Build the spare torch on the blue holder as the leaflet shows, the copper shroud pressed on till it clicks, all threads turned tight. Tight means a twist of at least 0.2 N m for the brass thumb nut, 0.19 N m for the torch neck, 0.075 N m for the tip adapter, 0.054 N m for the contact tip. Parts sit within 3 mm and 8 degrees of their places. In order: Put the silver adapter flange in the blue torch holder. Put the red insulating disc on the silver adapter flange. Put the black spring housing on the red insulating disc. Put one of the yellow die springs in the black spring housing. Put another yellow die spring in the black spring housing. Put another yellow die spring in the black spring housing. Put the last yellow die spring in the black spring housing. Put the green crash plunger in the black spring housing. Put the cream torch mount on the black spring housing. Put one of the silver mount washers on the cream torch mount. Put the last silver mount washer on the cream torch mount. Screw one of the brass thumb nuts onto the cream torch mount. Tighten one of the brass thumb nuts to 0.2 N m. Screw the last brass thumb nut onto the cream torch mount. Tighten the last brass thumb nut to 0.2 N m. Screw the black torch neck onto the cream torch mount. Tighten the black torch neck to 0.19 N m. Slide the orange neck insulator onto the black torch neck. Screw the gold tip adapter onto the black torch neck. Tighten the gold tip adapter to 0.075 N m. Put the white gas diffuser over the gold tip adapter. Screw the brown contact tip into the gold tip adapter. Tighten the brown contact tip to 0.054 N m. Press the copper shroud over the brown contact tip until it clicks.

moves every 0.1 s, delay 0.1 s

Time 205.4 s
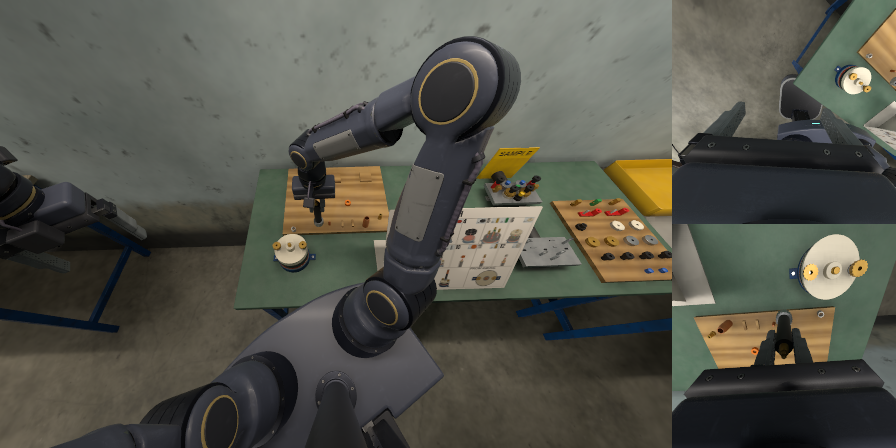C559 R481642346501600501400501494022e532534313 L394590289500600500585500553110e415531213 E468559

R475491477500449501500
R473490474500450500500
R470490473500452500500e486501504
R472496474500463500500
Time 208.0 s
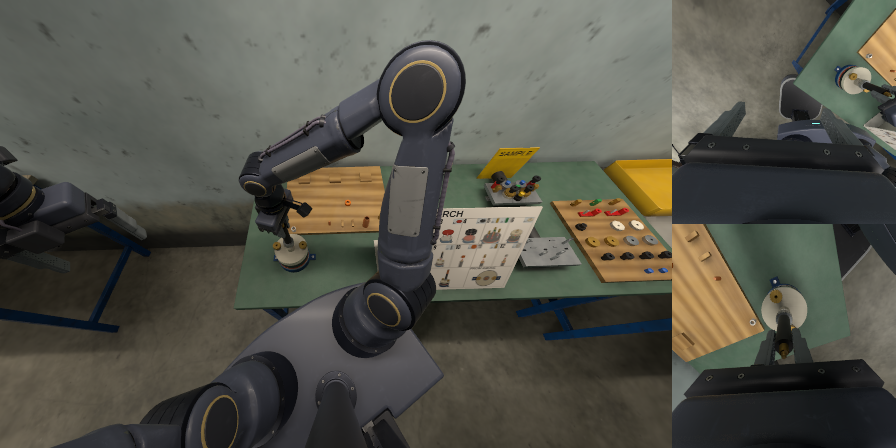C559 R458641326500600500473500404022e522537318 L394590289500600500585500553110e415531213 E468559

R501503499
R501503499
R500503500
R500503500
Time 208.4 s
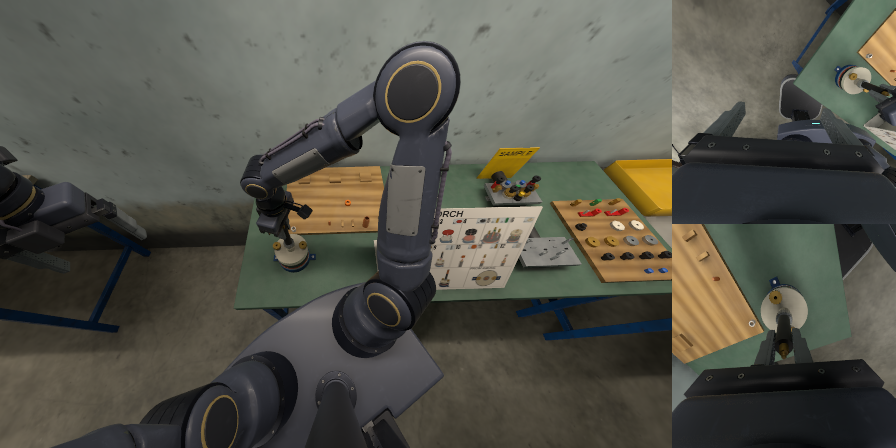C559 R458643326500600500473500404022e521538319 L394590289500600500585500553110e415531213 E468559

R501499499
hold
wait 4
R501499499500503500500
R501499499500518500500
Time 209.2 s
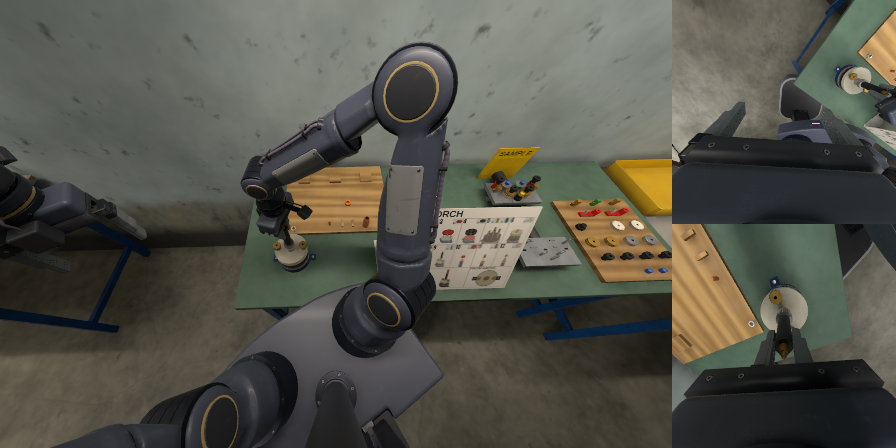C559 R458643326500600500473500404022e521538319 L394590289500600500585500553110e415531213 E468559

R501499499500535500500
R501500499500549500500
R501500499500556501500
R501500499500558501500
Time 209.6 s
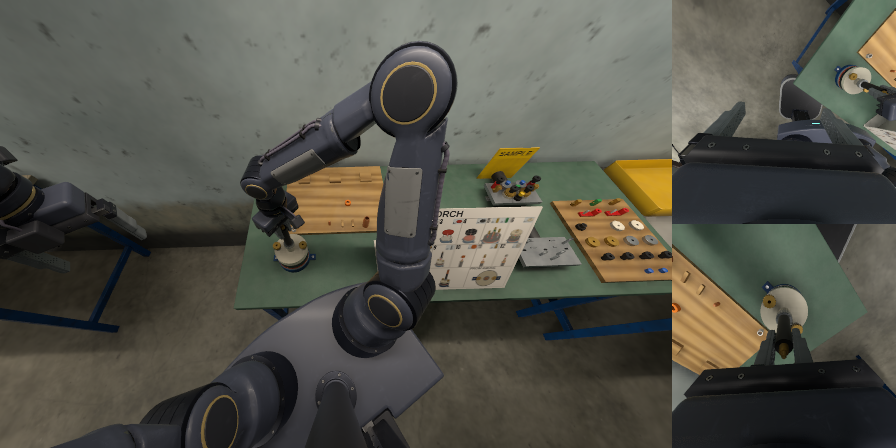C559 R458643326500600500433500426022e520537317 L394590289500600500585500553110e415531213 E468559

R501500499500559500500
R501500499500559500500
R501500499500560500500
R502500499500560500500e491495486
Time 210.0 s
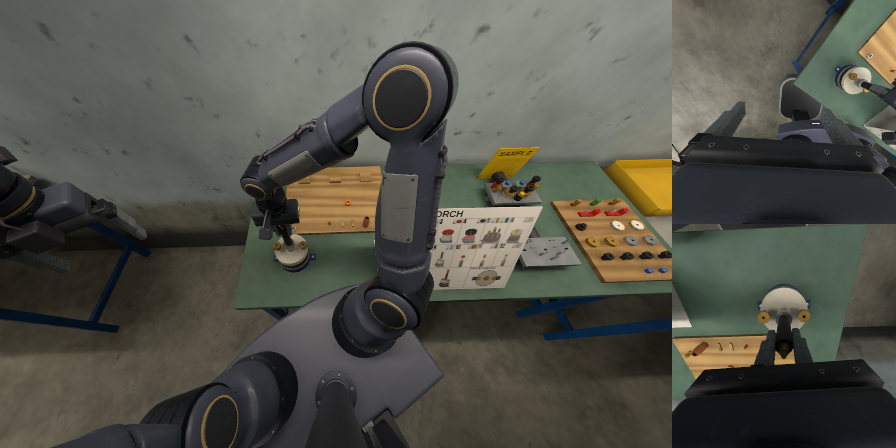C559 R458643326500600500400500491022e517535313 L394591289500600500585500553110e415531213 E468559

R502500499500559500500
R502500499500559500500
R502500499500559500500
R502500499500560500500
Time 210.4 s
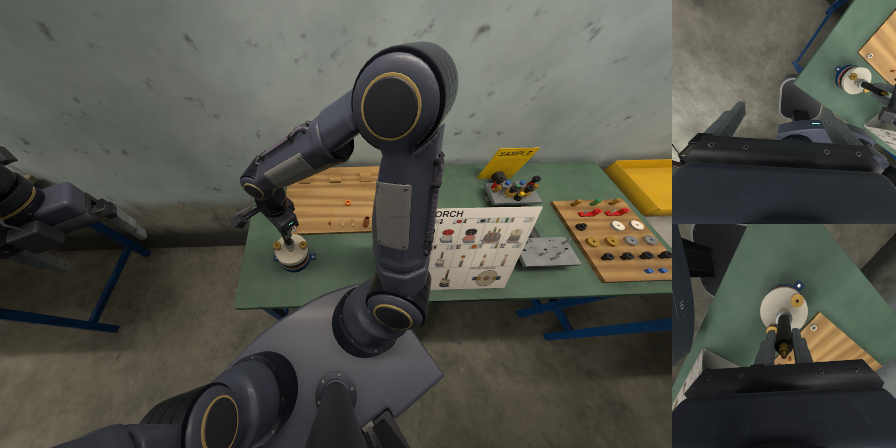C559 R458643326500600500437500578022e514533307 L394591289500600500585500553110e415531213 E468559

R502500499500560500500
R502500499500559500500
R502500499500559500500e488497484
R502500499500559500500
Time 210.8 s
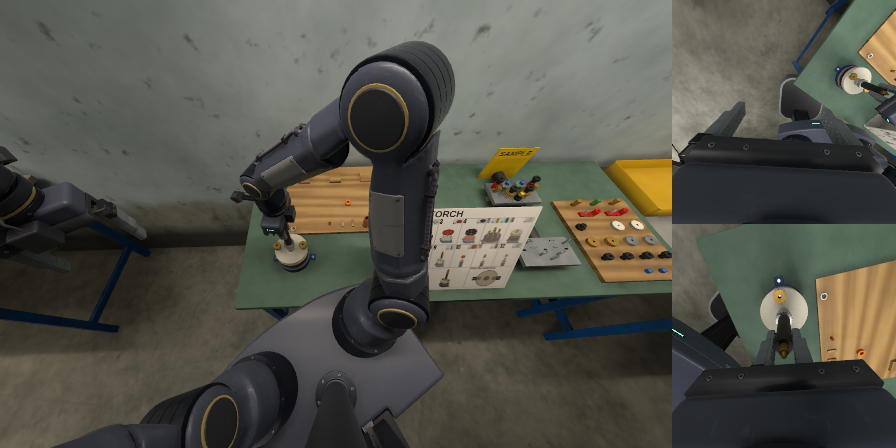C559 R458643326500600500508500600022e511532302 L394591289500600500585500553110e415531213 E468559

R502500499500558500500
R502500499500559500500
R502500499500560500500
R502500499500560500500
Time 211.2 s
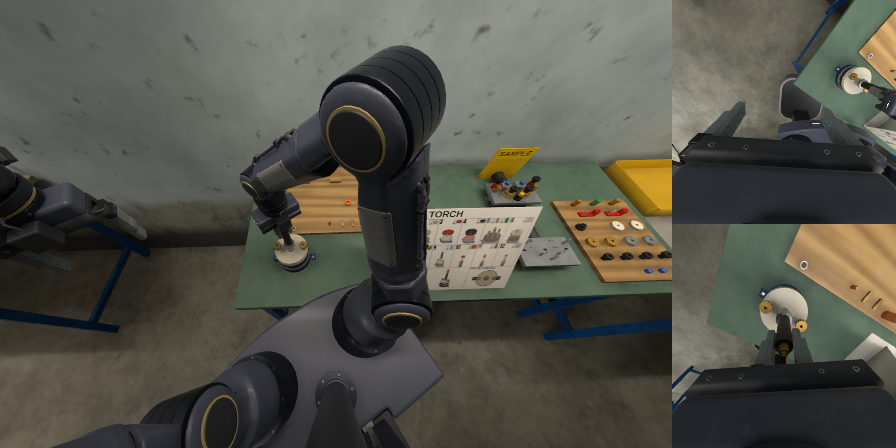C559 R458643326500600500587500550022e506531295 L394591289500600500585500553110e415531213 E468559

R502500499500560500500
R502500499500559500500e482503478
R502500499500559500500
R502500499500559500500
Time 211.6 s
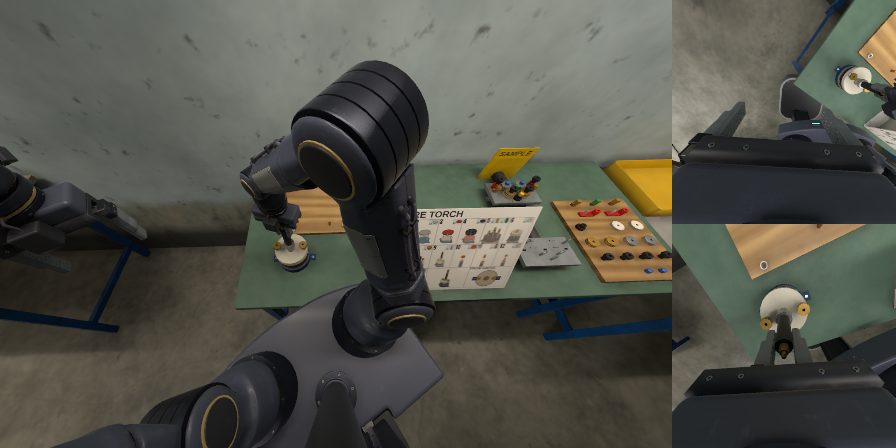C559 R458643326500600500597500474022e500531287 L394591289500600500585500553110e415531213 E468559

R502500499500560500500
R502500499500559500500
R502500499500559500500
R502500499500559499500
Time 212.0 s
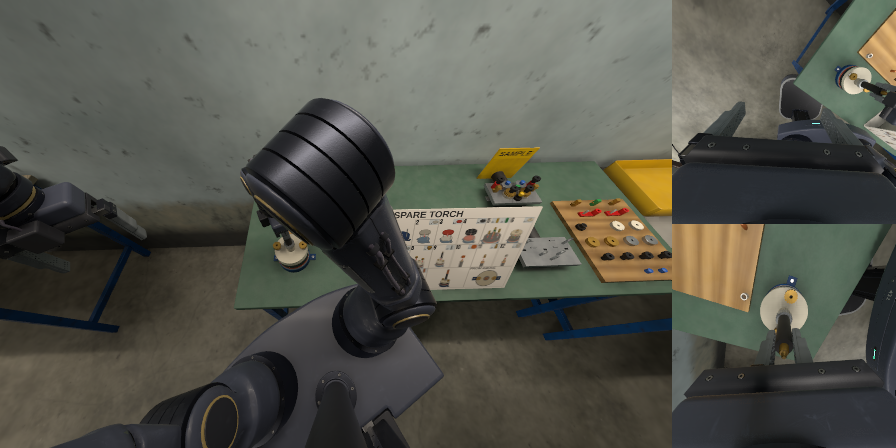C559 R458643327500600500543500410022e492533278 L394591289500600500585500553110e415531213 E468559

R502500499500560499500
R502500499500559499500
R502500499500559499500
R502500499500555499500e472523476
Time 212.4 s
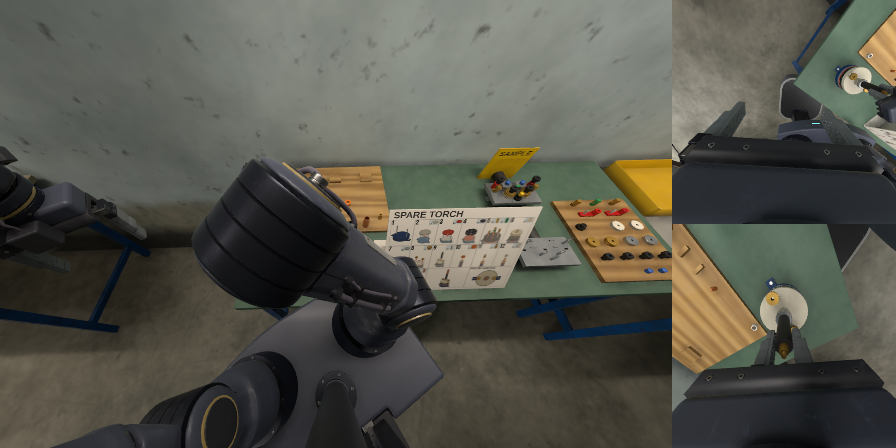C559 R458643327500600500450500413022e483539268 L394591289500600500585500553110e415531213 E468559

R502500499500548499500e467532473
R502500499500529499500e475526481
hold
hold
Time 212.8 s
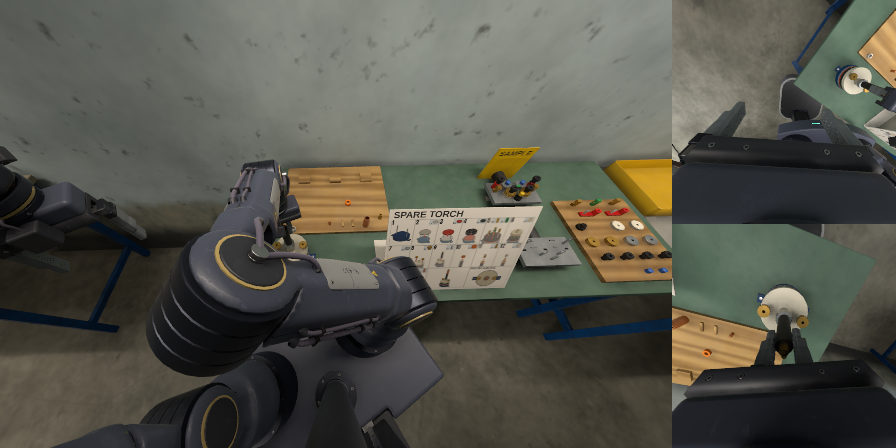C559 R458643327500600500407500462022e473549258 L394590289500600500585500553110e415531213 E468559

hold
R502500499500500500510
R502500499500500500506
hold
hold
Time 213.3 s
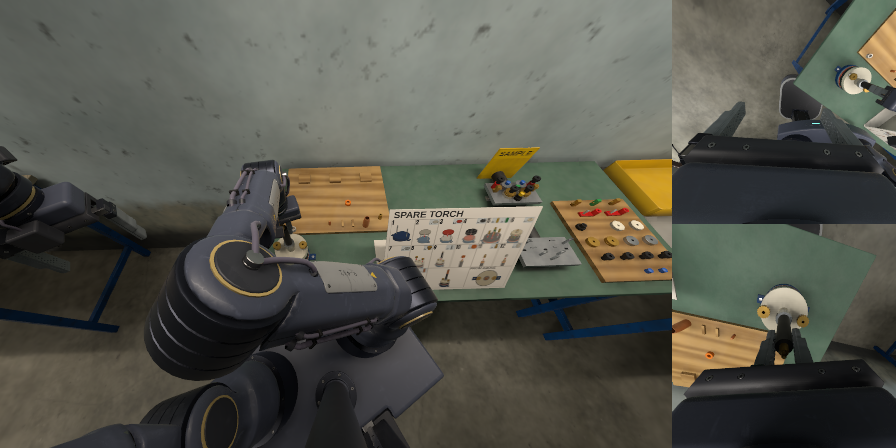C559 R458643327500600500407500463023e472549258 L394590289500600500585500553110e415531213 E468559

hold
hold
R501500500500497500500e497503499
R501500500500482500500e495505498
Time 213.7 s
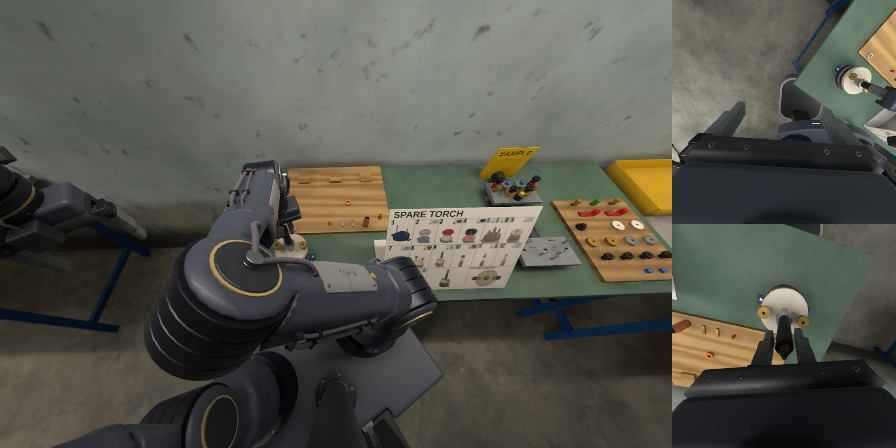C559 R458643326500600500407500463028e472549258 L394590289500600500585500553110e415531213 E468559

R502500500500465500500
R502500500500452500500
R502500500500445500500
R501499500500444500500
